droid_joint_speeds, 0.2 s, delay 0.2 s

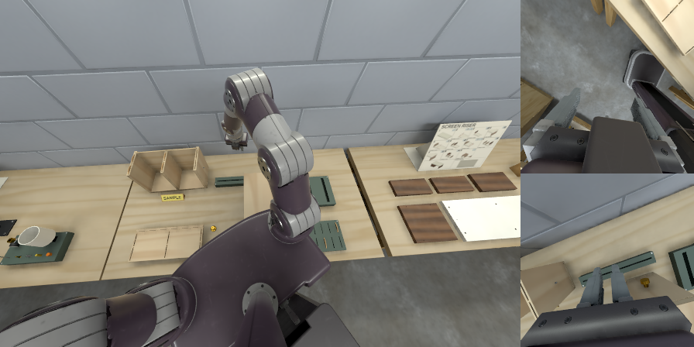R joints 5 29 31 92 -28 17 -118, 501 -258 1060, 22 -16 -96, -65 -76 -2, 18. L joints 81 7 39 115 0 19 -81, 106 464 1079, 0 0 -100, 1 -100 0, 94. Torso joints 882. Base. Head -34 60. Camera -2 -35 1741, 41 -28 -87, -57 -82 0

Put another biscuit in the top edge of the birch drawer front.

[0.37, -1.09, 1.08, 0.25, -0.94, -0.11, 0.62, 0.80, -0.02, 0.00, 0.00, 0.00, -0.02, 0.00, 0.04, 0.00, 0.000, 0.000, 0.000, 0.00, 0.00, 0.00]
